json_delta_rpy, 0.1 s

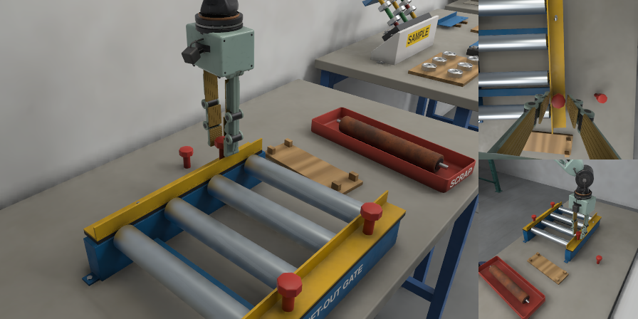R 846 399 149, -1 0 -100, 99 -16 -1, 47. Base. Camera 224 1004 611, 59 -62 -51, -73 -69 -1

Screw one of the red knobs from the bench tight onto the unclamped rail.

{"arm": {"rotation": {"roll": 0.0, "pitch": 0.0, "yaw": 9.1}}}
